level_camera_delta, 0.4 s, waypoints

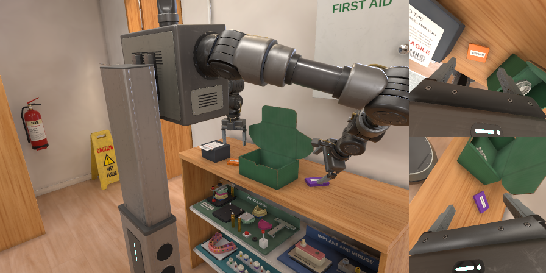R 399 454 954, -22 71 67, 12 -66 74, 110. L 118 466 1313, 0 100 0, 88 0 -47, 94. Base. Camera 582, -2 31 95, 100 7 0

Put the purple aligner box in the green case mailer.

R493538554504439446500 L499500500 B500500500
